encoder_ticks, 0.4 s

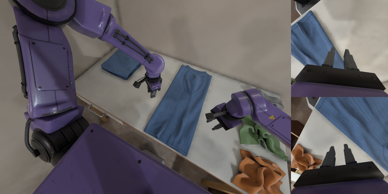R joints 81 55 97 122 49 113 -110, 417 -169 950, 0 0 -100, 64 77 0, 30. L joints 146 17 22 118 -27 -49 15, 437 172 949, 0 0 -100, 64 76 0, 30. Torso joints 757. Base. Head 29 57. Camera 110 34 1459, 47 26 -84, 48 -88 0
2975,2670,3147,3436,2601,3332,796,30,3713,2245,2298,3386,1736,1491,2219,30,757,0,0,2048,2373,2701

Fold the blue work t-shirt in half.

2967,2671,3138,3436,2598,3317,803,30,3702,2240,2295,3385,1726,1506,2219,30,714,0,0,2048,2373,2701
